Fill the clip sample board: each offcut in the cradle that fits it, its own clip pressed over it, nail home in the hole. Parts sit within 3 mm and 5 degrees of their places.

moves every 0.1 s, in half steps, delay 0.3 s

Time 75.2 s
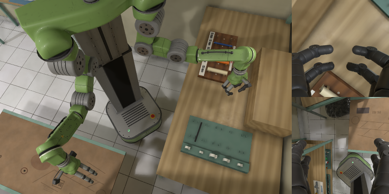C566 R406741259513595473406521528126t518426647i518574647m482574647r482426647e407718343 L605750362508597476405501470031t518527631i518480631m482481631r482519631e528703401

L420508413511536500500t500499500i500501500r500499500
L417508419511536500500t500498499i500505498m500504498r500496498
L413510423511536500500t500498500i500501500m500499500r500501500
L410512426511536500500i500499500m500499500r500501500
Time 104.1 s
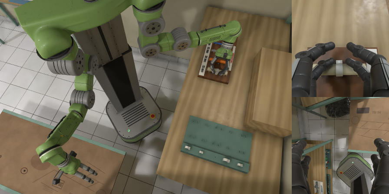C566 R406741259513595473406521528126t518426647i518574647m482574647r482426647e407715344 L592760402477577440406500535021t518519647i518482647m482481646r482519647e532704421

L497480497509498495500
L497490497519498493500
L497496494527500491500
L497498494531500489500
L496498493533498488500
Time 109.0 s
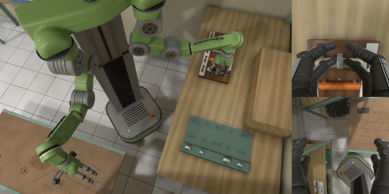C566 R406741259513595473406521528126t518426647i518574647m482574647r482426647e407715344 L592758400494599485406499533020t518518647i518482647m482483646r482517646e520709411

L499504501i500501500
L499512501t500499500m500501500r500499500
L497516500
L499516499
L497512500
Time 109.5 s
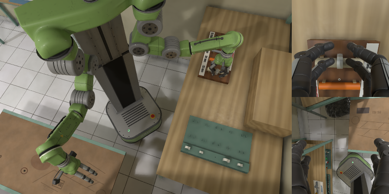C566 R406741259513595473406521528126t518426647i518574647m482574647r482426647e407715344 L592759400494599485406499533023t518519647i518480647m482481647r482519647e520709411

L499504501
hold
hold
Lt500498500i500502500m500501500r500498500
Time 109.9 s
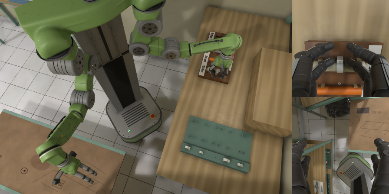C566 R406741259513595473406521528126t518426647i518574647m482574647r482426647e407715344 L592762400494599485406499533021t518519647i518481647m482481647r482519647e519711411

Lt500495500i500505500m500505500r500495500
Li500505500r500495500
Lt500495500i500505500m500505500r500495500
Lt500495500i500505500m500505500r500495500
Lt500495500i500505500m500501500r500499500
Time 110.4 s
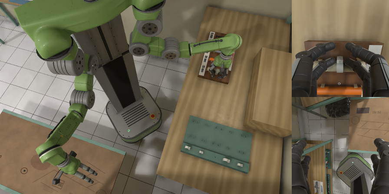C566 R406741259513595473406521528126t518426647i518574647m482574647r482426647e407715344 L592762400494599485406499533018t518517647i518482647m482483647r482517647e519711411

Lt500495500i500505500
Lt500495500i500505500m500500499
Lt500495500i500505500
Lt500499500i500502499m500504499r500496499
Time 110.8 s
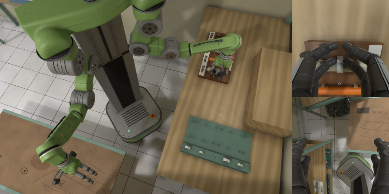C566 R406741259513595473406521528126t518426647i518574647m482574647r482426647e407715344 L592762400494599485406499533004t518509647i518489647m482486647r482514647e519711411

Lt500497498i500506497m500509498r500491497
L499496501t500498498i500504497m500507498r500493497
L499492501i500504498
L499490501
L499488501r500494498
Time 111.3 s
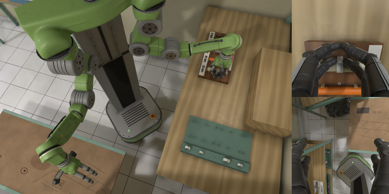C566 R406741259513595473406521528126t518426647i518574647m482574647r482426647e407715344 L592762400494599485406499533000t518506646i518493646m482486647r482513647e519711411

L499492501
L499496501
hold
hold
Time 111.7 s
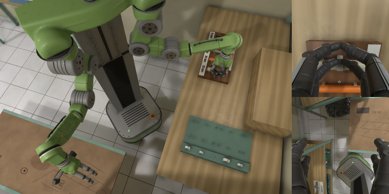C566 R406741259513595473406521528126t518426647i518574647m482574647r482426647e407715344 L592760400494599485406499533000t518506646i518493646m482490645r482509645e519710411

L499472496
L502448484497496500500t500501499i500501499m500499500r500500499
L508452448496484501500t500507500i500494500m500493501r500506501
L510472413491470503500t500512501i500489501m500489502r500511502
L515482391490464501500t500511501i500488501r500511502
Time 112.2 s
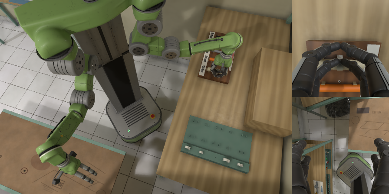C566 R406741259513595473406521528126t518426647i518574647m482574647r482426647e407715344 L592758400494599485406499533000t518506646i518493646m482492645r482508645e520709411

L517484387490464501500
L517486387489464500500t500503500
L514486387486464500500
L511488390487464498500m500499500
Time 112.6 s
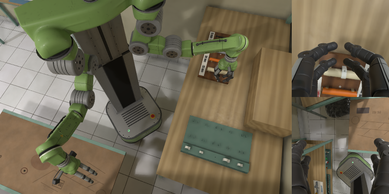C566 R406741259513595473406521528126t518426647i518574647m482574647r482426647e407715344 L594751384496598480401499516016t518517647i518485646m482483646r482516646e522704408

L511488390487464498500
L508490390487462495500
L507492388487462495500
L504494388487462495500
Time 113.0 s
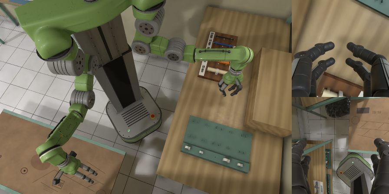C566 R406741259513595473406521528126t518426647i518574647m482574647r482426647e407715344 L598749360502596473400499491023t518519647i518481647m482481647r482519647e525702402

L502494387489462494500
L501494388489462494500
L497496390489462491500
L494498392489460491500
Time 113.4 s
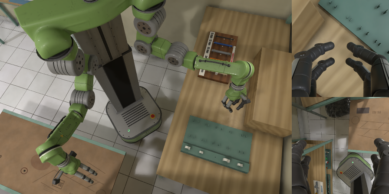C566 R406741259513595473406521528126t518426647i518574647m482574647r482426647e407715344 L600747337511594467406499465023t518519647i518480647m482481647r482519647e526701394

L490498394489460491500
L487500396490460490500
L481502399490462490500
L478504402492462489500
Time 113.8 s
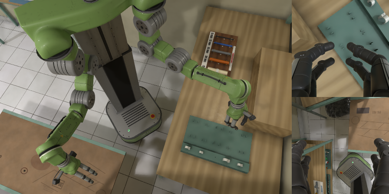C566 R406741259513595473406521528126t518426647i518574647m482574647r482426647e407715344 L600747314524591466419500441023t518519647i518480647m482481647r482520647e526701385

L477504406492460489500
L474506409492460489500
L472506413492462489500
L475504427495468489500
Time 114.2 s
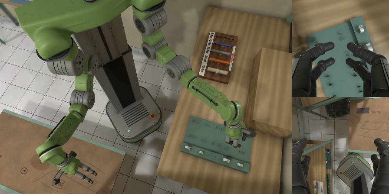C566 R406741259513595473406521528126t518426647i518574647m482574647r482426647e407715345 L597747293538587470438500421023t518519647i518480647m482481647r482520647e525699373

L480502447497476491500
L489500471
L496500493499496499500
hold
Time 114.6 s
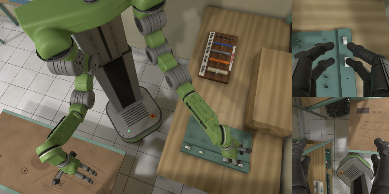C566 R406741259513595473406521528126t518426647i518574647m482574647r482426647e407715345 L592748276551583478461500408023t518519647i518480647m482481647r482520647e523695358

hold
hold
hold
hold
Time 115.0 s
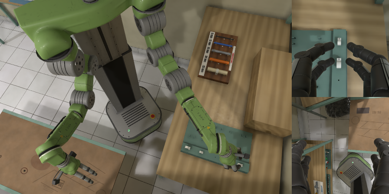C566 R406741259513595473406521528126t518426647i518574647m482574647r482426647e407715345 L591749272554582481466500406023t518519647i518480647m482481647r482520647e523693353

hold
L501498504
hold
hold
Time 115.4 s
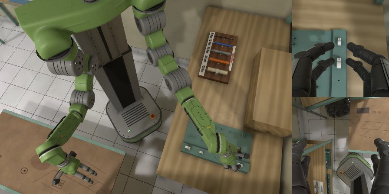C566 R406741259513595473406521528126t518426647i518574647m482574647r482426647e407715345 L591749272554582481466500406023t518519647i518480647m482481647r482520647e523693353

hold
L503520503
L504542504
L506556506
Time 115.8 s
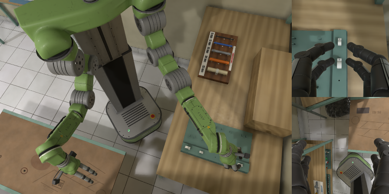C566 R406741259513595473406521528126t518426647i518574647m482574647r482426647e407715345 L591749272554582481466500406023t518519647i518480647m482481647r482520647e523693354

L504554504
L501544504
L500526503
L500510503
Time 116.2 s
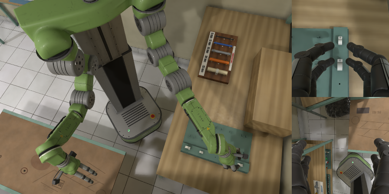C566 R406741259513595473406521528126t518426647i518574647m482574647r482426647e407715345 L592754272554582481466500406023t518519647i518480647m482481647r482520647e524695353

Le498520504
hold
Re500498497 Le499514501
hold
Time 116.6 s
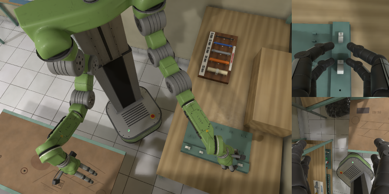C566 R406741259513595473406521528126t518426647i518574647m482574647r482426647e407715345 L592763272554582481466500406023t518519647i518480647m482481647r482520647e524697352

hold
Lt500497500i500503500m500503500r500497500
Lt500495500i500505500m500505500r500494500
L499498501t500495500i500505500m500505500
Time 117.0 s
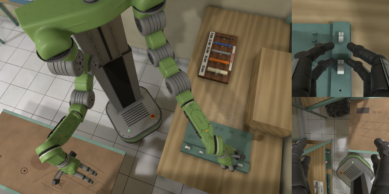C566 R406741259513595473406521528126t518426647i518574647m482574647r482426647e407715345 L592763272554582481466500406023t518519647i518480647m482481647r482520647e524700353

Lt500495500i500505500m500505500r500494500
Lt500495500i500505500m500505500r500494500
Lt500495500i500505500m500505500r500494500
Lt500495500i500505500m500501500r500499500
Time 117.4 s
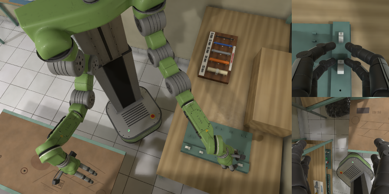C566 R406741259513595473406521528126t518426647i518574647m482574647r482426647e407715345 L592763272554582481466500406015t518515647i518484647m482484647r482515647e524700353

Lt500495500i500505500r500500499
Lt500495500i500505500
Lt500499500i500501500m500504499r500496499
L500496503t500497498i500505497m500509497r500490497
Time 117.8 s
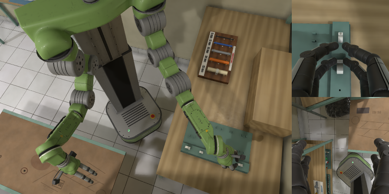C566 R406741259513595473406521528126t518426647i518574647m482574647r482426647e407715345 L592763272554582481466500406003t518509647i518490647m482486648r482513648e524699353

L500492503t500495497i500509495m500513495r500486495
L500484503
L499476501t500499499i500503498m500507497r500493497
L497472503i500503499r500493497
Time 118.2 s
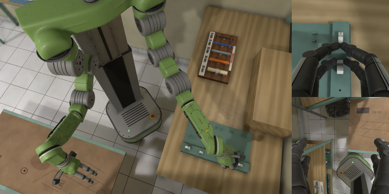C566 R406741259513595473406521528126t518426647i518574647m482574647r482426647e407715345 L592763272554582481466500406000t518506647i518492647m482487647r482513647e524699353

L498468504
L500466503t500498499
L501474501
L500490503
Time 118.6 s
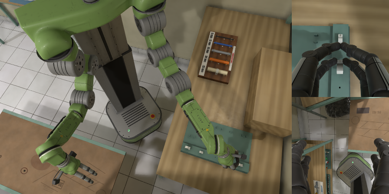C566 R406741259513595473406521528126t518426647i518574647m482574647r482426647e407715345 L592759272554582481466500406000t518506646i518493646m482487647r482512647e524699353

hold
hold
hold
L501472507
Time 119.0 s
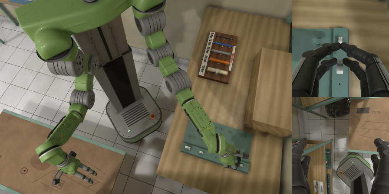C566 R406741259513595473406521528126t518426647i518574647m482574647r482426647e407715345 L592754272554582481466500406000t518507646i518493646m482487647r482512647e524697354

L501450518499504501500
L505454551500516506500
L508478589504526510500
L510488609507532510500
L510490612507532510500
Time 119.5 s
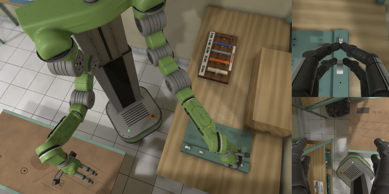C566 R406741259513595473406521528126t518426647i518574647m482574647r482426647e407715345 L592749273554582480465500406000t518507646i518493646m482487647r482512647e523697355

L510492612507532510500
L509494611507532510500
L509496611508534509500
L507496609507534507500
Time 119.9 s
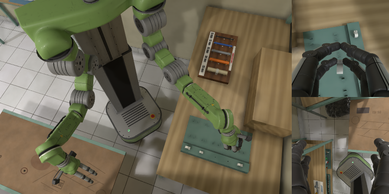C566 R406741259513595473406521528126t518426647i518574647m482574647r482426647e407715345 L593745292544586472447500415000t518507646i518493646m482487647r482512647e522703372

L507496612506532506500
L507496612504532504500
L507498612506534503500
L506498610504534502500
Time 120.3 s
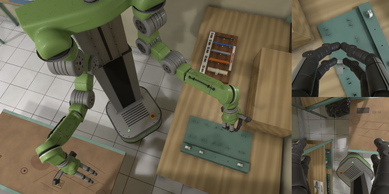C566 R406741259513595473406521528126t518426647i518574647m482574647r482426647e407715345 L595744314532589467428500430000t518507646i518493646m482487647r482512647e520705387

L505500612503532503500
L506500613501532501500
L506502613501534501500
L506502613500534500500
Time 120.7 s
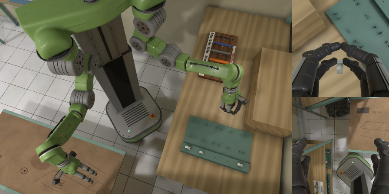C566 R406741259513595473406521528126t518426647i518574647m482574647r482426647e407715345 L596743337523590463414501449000t518507646i518493646m482487647r482512647e518706398

L505504615499534501500
L505504615497532500500
L505506615497532500500
L506506613496534501500
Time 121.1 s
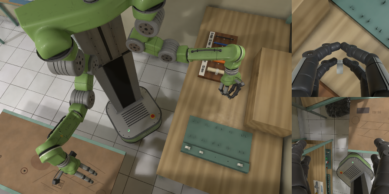C566 R406741259513595473406521528126t518426647i518574647m482574647r482426647e407715344 L597743359514590459405501470000t518507646i518493646m482487647r482512647e517706405

L506506613494534500500
L505508615493532501500
L503508616490532501500
L505508615490532501500
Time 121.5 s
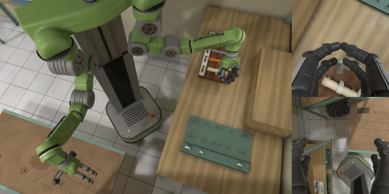C566 R406741259513595473406521528126t518426647i518574647m482574647r482426647e407715344 L598744382504589454400500493000t518507646i518493646m482487647r482512647e520704411

L507510612490532501500
L506514605491530503500
L502522581493522501500
L500530552496514501500
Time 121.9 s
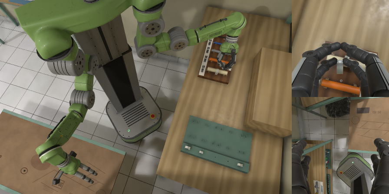C566 R406741259513595473406521528126t518426647i518574647m482574647r482426647e407715344 L599746405492585448401500516000t518507646i518493646m482487647r482512647e529700420

L498522524
hold
L497498500501500499500
hold
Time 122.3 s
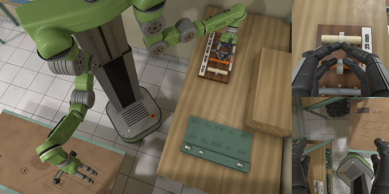C566 R406741259513595473406521528126t518426647i518574647m482574647r482426647e407715344 L600751422482582445405500532000t518507646i518493646m482487647r482512647e539696429

hold
hold
hold
L497498500
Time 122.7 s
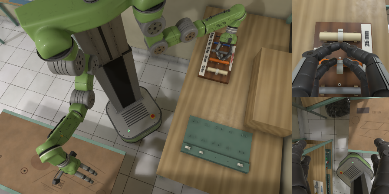C566 R406741259513595473406521528126t518426647i518574647m482574647r482426647e407715344 L600752423481582446406500533000t518507646i518493646m482487647r482512647e540697429

L496498498
hold
hold
hold
